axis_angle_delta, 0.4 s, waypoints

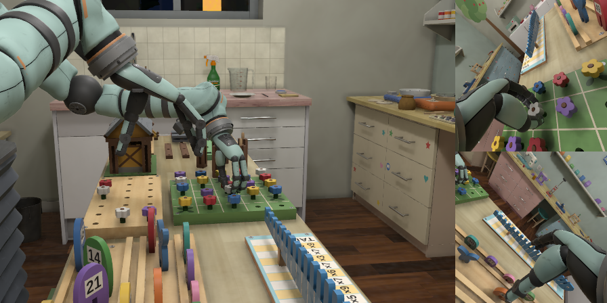R 430 -183 198, 0 0 -100, 100 0 0, 81, tips 13 -10 103, 18 89 104, 3 90 105. L 582 175 30, 0 -4 -100, -53 85 -3, 20, tips 12 -24 104, 20 -57 106, 5 -57 105. Base. Camera 424 -813 334, 15 96 -22, 99 -15 0

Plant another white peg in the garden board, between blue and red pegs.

right position: 0.0 0.0 0.0
left position: 0.0 0.0 -0.6; rotation: 0.75 -0.37 -0.55 0.2; gripper: 0.5; thumb: 0.1 -1.0 -0.3; index: -0.1 0.6 -0.1; middle: 0.0 0.6 -0.2
base: 0.0 0.0 0.0
